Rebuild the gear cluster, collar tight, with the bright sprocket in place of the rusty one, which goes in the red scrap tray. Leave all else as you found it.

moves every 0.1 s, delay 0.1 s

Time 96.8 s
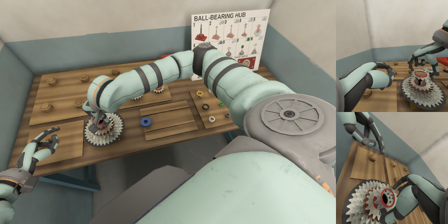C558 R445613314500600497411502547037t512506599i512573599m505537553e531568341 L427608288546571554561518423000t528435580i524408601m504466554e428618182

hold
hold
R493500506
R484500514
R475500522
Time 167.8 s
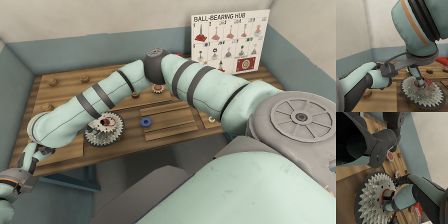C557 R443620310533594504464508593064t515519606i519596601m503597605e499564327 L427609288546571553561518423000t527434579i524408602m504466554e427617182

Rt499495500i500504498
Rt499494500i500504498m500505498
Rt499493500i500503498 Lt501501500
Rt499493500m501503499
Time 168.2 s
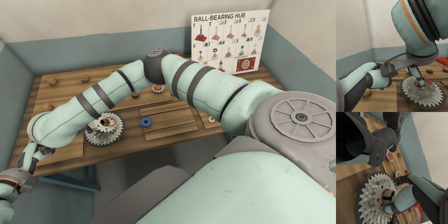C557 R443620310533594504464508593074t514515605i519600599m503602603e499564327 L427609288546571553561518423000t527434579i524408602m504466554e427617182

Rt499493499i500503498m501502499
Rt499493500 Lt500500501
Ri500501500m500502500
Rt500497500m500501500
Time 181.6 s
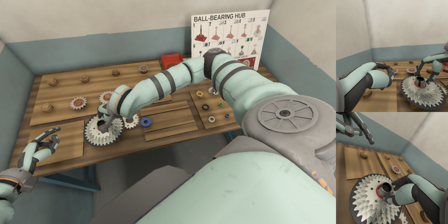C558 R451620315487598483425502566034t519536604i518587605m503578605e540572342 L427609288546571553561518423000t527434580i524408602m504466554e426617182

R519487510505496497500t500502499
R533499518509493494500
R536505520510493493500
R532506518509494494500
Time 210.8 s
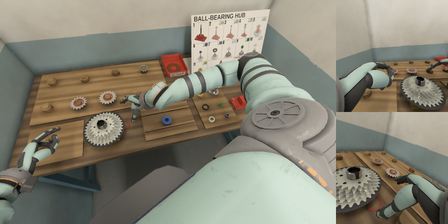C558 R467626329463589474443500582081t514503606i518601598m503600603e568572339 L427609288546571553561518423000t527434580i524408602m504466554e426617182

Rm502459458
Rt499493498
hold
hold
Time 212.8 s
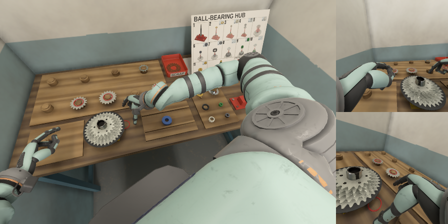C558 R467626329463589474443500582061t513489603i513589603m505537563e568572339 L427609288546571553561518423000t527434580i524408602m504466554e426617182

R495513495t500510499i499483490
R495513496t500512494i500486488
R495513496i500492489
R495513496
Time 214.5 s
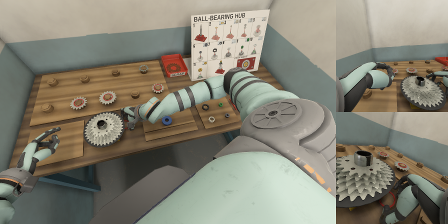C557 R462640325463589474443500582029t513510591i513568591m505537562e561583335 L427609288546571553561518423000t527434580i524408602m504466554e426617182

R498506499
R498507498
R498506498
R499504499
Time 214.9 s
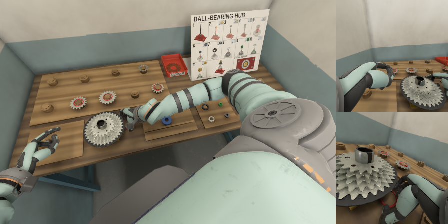C557 R461642325463589474443500582029t513510591i513568591m505537563e560584334 L427609288546571553561518423000t527434580i524408602m504466554e426617182

R499503499
hold
hold
R500502499
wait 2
Rt501506500i501495500
R499501498
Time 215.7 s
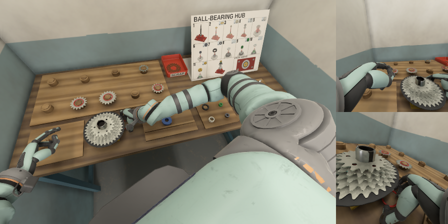C557 R460643324463589474442500582029t513511591i513568591m505537563e559585334 L427609289546571553561518423000t527434580i524408602m504466554e426617182

Ri500495500
Ri500495500
Rt500498500i500499500
Rt499501499i500497499m500500498
Rt499502499i500497499m500500497
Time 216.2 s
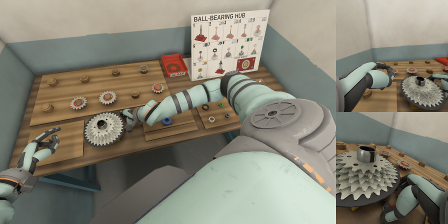C557 R460643324463589474443500582023t514514591i514563592m505537563e559586334 L427609289546571553561518423000t527434580i524408602m504466554e426617182

Rt500504499i501496499
Rt500505499i501495499m500500497
Rt500503499i500497499
Ri500497500m500500497
hold
Rt500502500
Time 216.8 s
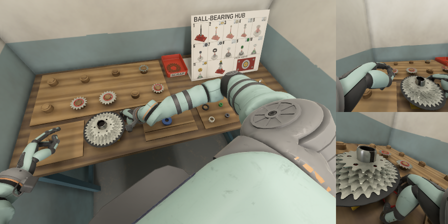C557 R460643324463589474443500582023t514514591i514563591m505537557e559586334 L427609289546571553561518423000t527434580i524408602m504466554e426617182

Rt500503499i501496499
R502500501m500500499
R503500502
R504500502501500499500t500502499i500497499
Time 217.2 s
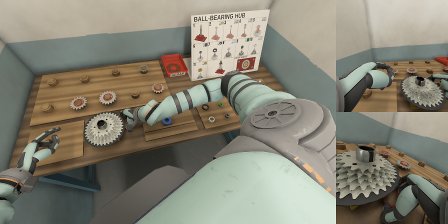C557 R460643325463589474443500582023t514514591i514563591m505537556e560585334 L427609288546571553561518423000t527434580i524408602m504466554e426617182

R506500503503500497500
R508499504505500493500m500500501
R509500505507500490500
R508500506509500488500
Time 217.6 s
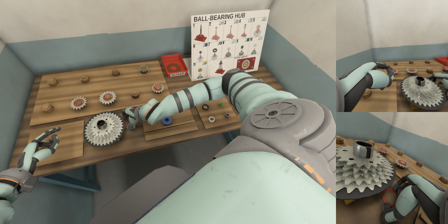C557 R463643326470593479443500582023t514515591i514563591m505537556e560584335 L427609288546571553561518423000t527434580i524408602m504466554e426617182

R508500505509500487500e487494506
R507500504509500487500e485495505
R506500504509500487500e485498503
R505501503508501488500e485500502
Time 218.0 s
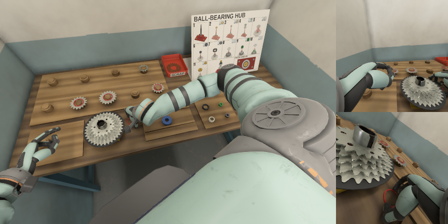C558 R467643329488599492443500582023t514515591i514564591m505537557e555582337 L427609288546571553561518423000t527434580i524408602m504466554e426617182

R503501501507501490500
hold
hold
hold
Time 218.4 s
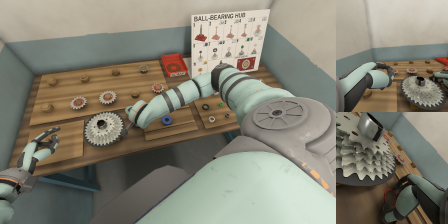C558 R469643330499600500443499582023t514515591i514564591m505537557e550582337 L427608288546571553561518423000t527434580i524408602m504466554e426617182

Rt499503499i500496499m500500499
Ri500495499
Rt499504499i501495499m500501498
Ri501494499
Rt500505499i501493499m501500498
Rt500504499i501495499m500500499
Rt500501500i500498500
Rt500499500i500501500m500500501
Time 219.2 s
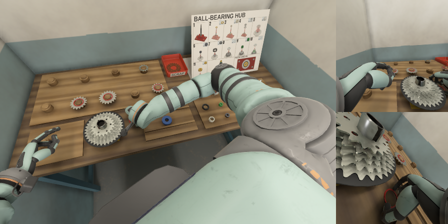C558 R469643330499600500443500582024t513514591i514564591m505537555e550582337 L427609288546571553561518423000t527434580i524408602m504466554e426617182

Ri500502500m500500501
Rt499498500i500503500
Rt500497500i500503500
Ri499503500
Rt499497500i499503500
hold
Ri500501500
R501500500i500499500
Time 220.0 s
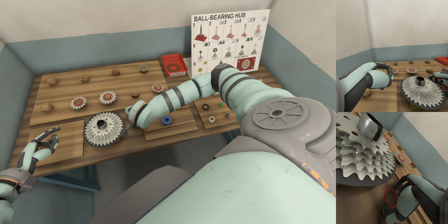C558 R469643330499600500443500582029t512511591i513568591m505537555e550582337 L427609288546571553561518423000t527434580i524408602m504466554e426617182

R502500501t500499500i500499500
R503501501
Rt501500500
R501502500
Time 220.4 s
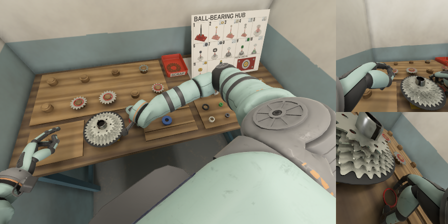C558 R469643331499600500443500582030t513510591i513568591m505537555e551581337 L427608288546571553561518423000t527434580i524408602m504466554e426617182

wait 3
Rt501505500i501495500m500499507
R501502500
hold
Rt500504500i500495500
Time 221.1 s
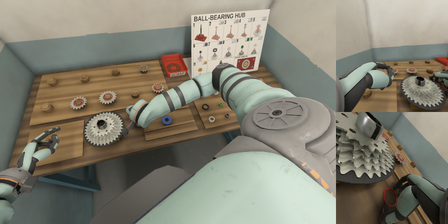C558 R470643331500600500443500582025t513512591i514564591m505536560e551581338 L427608288546571553561518423000t527434580i524408602m504466554e426617182

Rt499500500i500499500
Rt500501500i500498500
Rt500503499i500497499m500500498
Rm500500497
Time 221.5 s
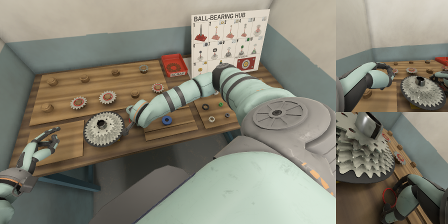C558 R470643331499600500443500582024t513513590i514563591m505536562e551581337 L427609288546571553561518423000t527434580i524408602m504466554e426617182

Rt500504499i501496499
Rt500503500i501495499m500500497
hold
hold
R501499500
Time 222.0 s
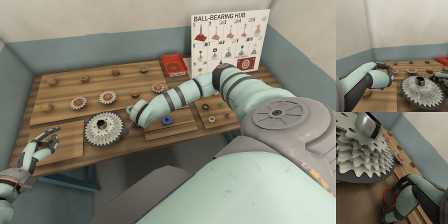C558 R470643331499600500443499582023t513514590i514563591m505536558e551581338 L427608288546571553561518423000t527434580i524408602m504466554e426617182

R501497500
R500494500
R500491500t500504499i500495499m500501498
R500486500t500506498i501493498m500500498
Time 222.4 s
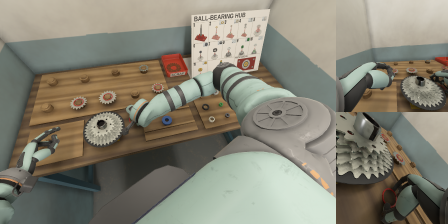C558 R470642331499600500443500582023t513514591i514563591m505536557e551581338 L427608288546571553561518423000t527434580i524408602m504466554e426617182

R501479499
R501469499m500500498
R499461498e498479509
R495461495500499500500e492478509
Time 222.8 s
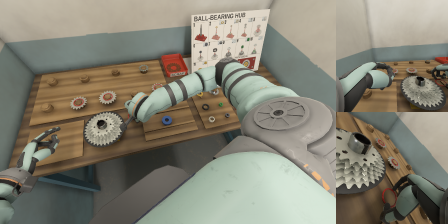C558 R470632331499600500443499582023t513514591i514563591m505537555e552576340 L427608288546571553561518423000t527434580i524408602m504466554e426617182

R488464491500497500500i501492498m500501498e485482507
R478476484500494500500e475492503
R469489478500491500500e468500499
R466497476500489500500e465504496
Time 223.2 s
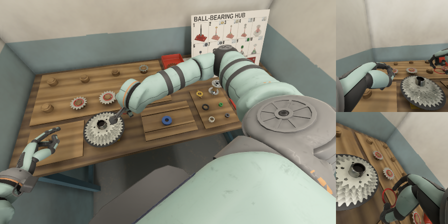C558 R464617327499600500439499579024t513514591i514563592m505538553e545569343 L427609288546571553561518423000t527434580i524408602m504466554e426617182

R466500476500489500500
R470501478500491500500
R476501482500493500500
R486505489500495501500
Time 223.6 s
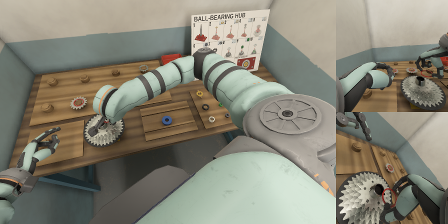C558 R449617317500600500428500569024t513514591i514563592m505538553e530571340 L427609288546571553561518423000t527434580i524408602m504466554e426617182

R494509494
R499507498
hold
hold
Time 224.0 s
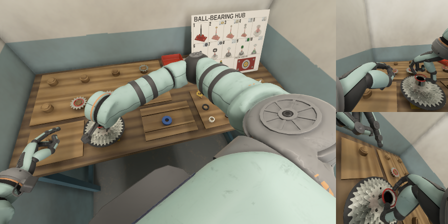C558 R445619314499600500425499566024t513514591i514563592m505538553e527574338 L427609288546571553561518423000t527434580i524408602m504466554e426617182

hold
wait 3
R501500499497500503500
R500500499493500505500
R501502500495500504500
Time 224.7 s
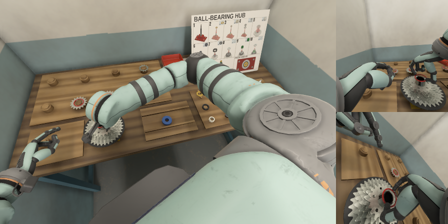C558 R445619314497600498425499566024t513514591i514563592m505538553e528574339 L427609288546571553561518423000t527434580i524408602m504466554e426617182

R501503500
hold
R500503499
R500504499
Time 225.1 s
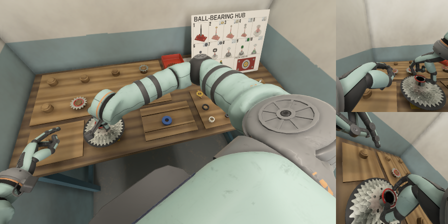C558 R445620314494600494425500566024t513514591i514563592m505538553e530575339 L427609288546571553561518423000t527434580i524408602m504466554e426617182

R501503499
hold
R501501500
hold
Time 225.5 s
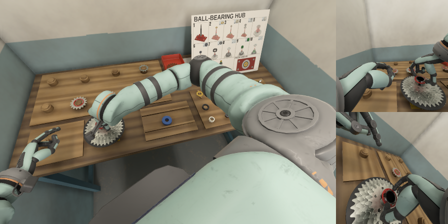C558 R445621314494600494425500566024t513514591i514563592m505538553e530576338 L427609288546571553561518423000t527434580i524408602m504466554e426617182

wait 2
R500502499
R500504499
R501504499
R501504499
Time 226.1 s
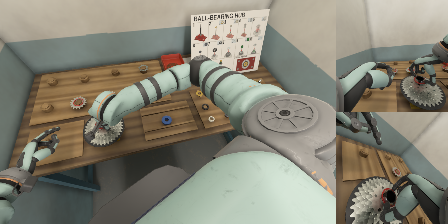C558 R445622314494600494425500566024t513514591i514563592m505538553e530576338 L427609288546571553561518423000t527434580i524408602m504466554e426617182

R501504500
R501503500
hold
R500501499
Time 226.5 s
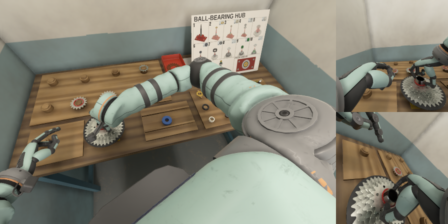C558 R445624314494600494425500566024t513514591i514563592m505538553e531577338 L427609288546571553561518423000t527434580i524408602m504466554e426617182

hold
hold
hold
Rt500503499i500496499
Rt499500500i500499500
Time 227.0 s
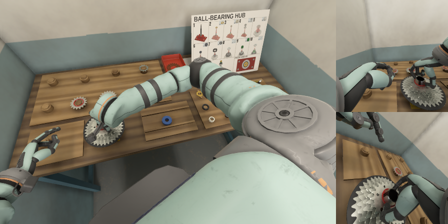C558 R445624314494600494425500566024t513514591i514563592m505538553e531577338 L427609288546571553561518423000t527434580i524408602m504466554e426617182

Rt500499500i500501500
Rt499498500i500502500
Rt499497500i500503500
Rt500493503i499508502m500499504
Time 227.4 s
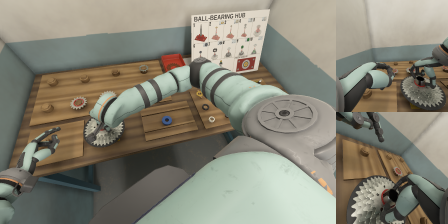C558 R445624314494600494425500566025t513513591i514564592m505538553e531577338 L427609288546571553561518423000t527434580i524408602m504466554e426617182

Rt500489508i499513508m500498506
Rt500490509i499510509m500499507
Rm500500505
Rt499496504i500504504m500500504
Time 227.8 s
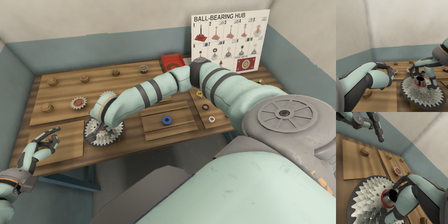C558 R445624314494600494425499566039t513504598i513575599m505536558e531577338 L427609288546571553561518423000t527434580i524408602m504466554e426617182

Rt499497502i500504502
Rt499497501m500500502
Rt499497501
Ri500502500
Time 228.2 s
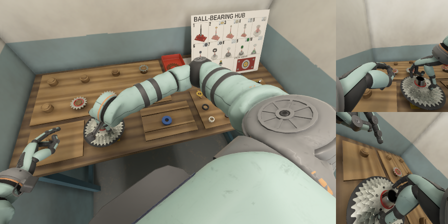C557 R445623314494600494425499566044t512501601i512579602m505536562e530577338 L427609289546571553561518423000t527434580i524408602m504466554e426617182

R501498500
R501489500
R499480506t501501500i500499500
R498477516501501499500
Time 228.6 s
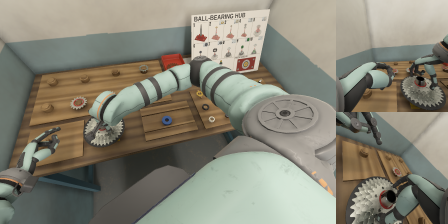C558 R445621314494600494425500566047t511498602i512580602m505536562e530576338 L427609288546571553561518423000t527434580i524408602m504466554e426617182

R496483528503503497500
R494493539504504497500t501501499e499484505
R492503545504503497500
R493510545503502497500
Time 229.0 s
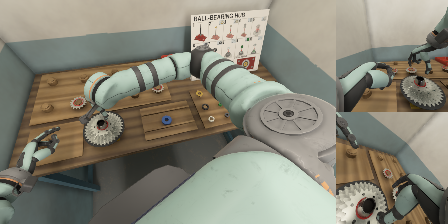C557 R443614326497600497427500569046t512499602i512579602m505536562e530569341 L427609288546571553561518423000t527434580i524408602m504466554e426617182

R494517543502502499500
R494523539501501500500
R495525533
R496522527
